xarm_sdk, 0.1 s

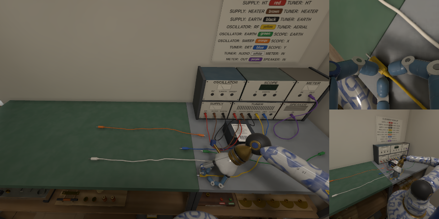R 342 -16 6, -2 56 -83, 3 -83 -56, 18, tips 0 -17 132, 15 7 132, -15 7 132. Base. Head 1 39. Camera 25 152 620, 78 2 -63, 2 -100 0
arm.set_servo_cartesian([341.8, -16.3, 5.9, -146.2, 0.0, 2.2])
arm.set_gripper_position(105)
arm.move_thumb(0.0, -17.4, 132.4)
arm.move_index(14.7, 6.7, 132.1)
arm.move_middle(-15.3, 6.7, 132.3)
base.move(0.0, 0.0, 0.0)
head.move(1.1, 39.0)

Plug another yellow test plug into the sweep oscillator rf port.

arm.set_servo_cartesian([341.9, -15.6, 2.6, -146.1, 0.0, 2.2])
arm.set_gripper_position(57)
arm.move_thumb(0.0, -12.4, 132.4)
arm.move_index(10.7, 6.1, 132.2)
arm.move_middle(-10.3, 6.1, 132.5)
base.move(0.1, 0.1, 0.0)
head.move(1.1, 39.1)
